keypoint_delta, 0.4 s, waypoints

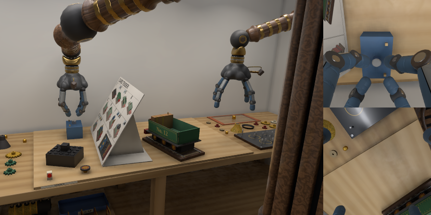R 343 281 1254, 0 100 0, -80 0 -61, 195, tips 0 -107 179, 107 0 179, 0 107 179, -107 0 179. L -387 355 1224, 0 100 0, -42 0 -91, 39, tips 0 29 178, 30 0 179, 0 -29 179, -30 0 179. Base. Camera 479, 1 25 97, 100 -5 0

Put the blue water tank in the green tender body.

R500500500496501498504500504t500500500i500500500m500500500r500500500 L501540501497500496501500504t500500500i500500500m500500500r500500500
